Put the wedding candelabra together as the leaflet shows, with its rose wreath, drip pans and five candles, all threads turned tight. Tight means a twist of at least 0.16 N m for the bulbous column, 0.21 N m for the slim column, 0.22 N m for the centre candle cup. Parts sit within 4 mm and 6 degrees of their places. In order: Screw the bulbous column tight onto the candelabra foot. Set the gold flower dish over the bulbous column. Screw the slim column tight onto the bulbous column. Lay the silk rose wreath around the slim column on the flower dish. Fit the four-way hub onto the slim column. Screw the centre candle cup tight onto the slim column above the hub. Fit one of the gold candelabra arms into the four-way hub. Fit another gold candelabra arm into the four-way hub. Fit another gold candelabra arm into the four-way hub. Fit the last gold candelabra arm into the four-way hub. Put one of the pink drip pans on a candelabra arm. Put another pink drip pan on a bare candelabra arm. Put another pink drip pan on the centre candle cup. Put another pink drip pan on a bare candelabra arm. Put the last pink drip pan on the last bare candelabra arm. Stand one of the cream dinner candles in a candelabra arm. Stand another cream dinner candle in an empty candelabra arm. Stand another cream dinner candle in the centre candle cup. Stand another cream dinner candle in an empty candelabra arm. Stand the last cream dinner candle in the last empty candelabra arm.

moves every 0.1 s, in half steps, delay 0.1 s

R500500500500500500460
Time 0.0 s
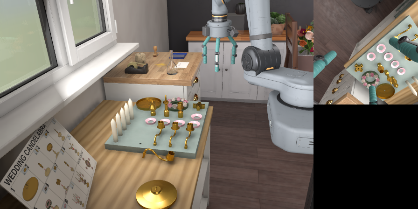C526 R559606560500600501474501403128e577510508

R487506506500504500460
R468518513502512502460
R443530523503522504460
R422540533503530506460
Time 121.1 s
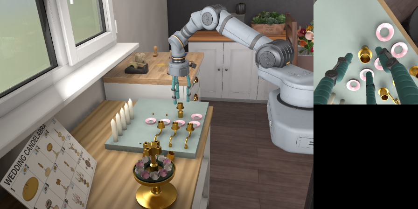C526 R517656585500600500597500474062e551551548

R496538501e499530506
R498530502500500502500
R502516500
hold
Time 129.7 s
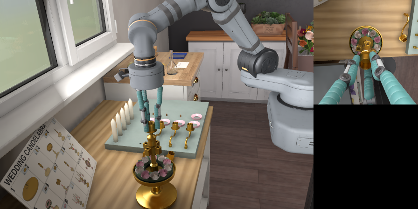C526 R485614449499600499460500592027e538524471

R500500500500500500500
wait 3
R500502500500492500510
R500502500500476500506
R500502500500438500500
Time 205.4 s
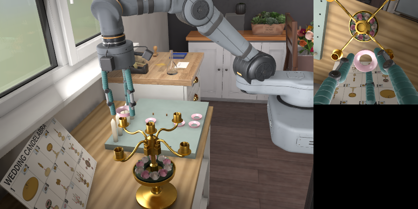C526 R467595442502600502571500429054e522530460

R479484416
R483526432
R488566449e488536476
R492584477e493530507
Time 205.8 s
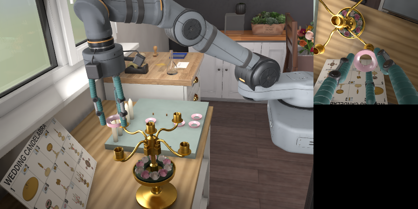C526 R463596425503600503571500429054e514539442

R493578497
R496560503
R500540502
R500522502
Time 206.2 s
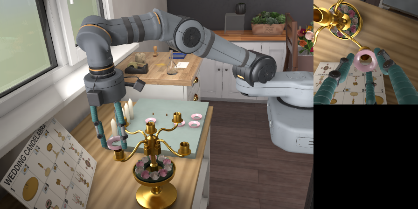C526 R462611423503600503571500429054e514544444

hold
hold
hold
hold
R500504502
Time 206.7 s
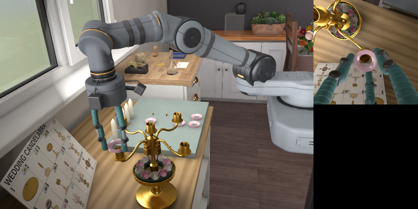C526 R462613423502600503571500429054e514545445

R501508504
R501510504
R500508502498500500500
R500508498
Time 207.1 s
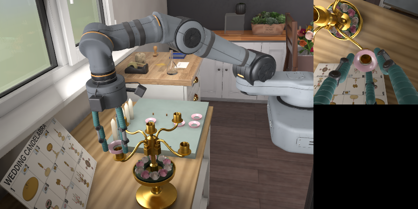C526 R462615424502600503571500429054e514545446

R500508500
R500510502
R500510500
R502512500
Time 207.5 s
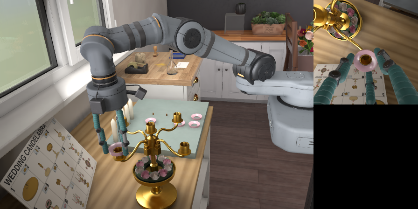C526 R462617424502600502571500429054e514546447

R502512500
R500510500
R500510500
R500510500
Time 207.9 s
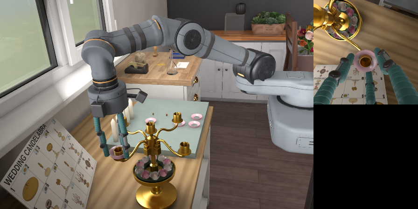C526 R462619424502600502571500429054e514546447

R500510500
R500510500
R500510500
hold
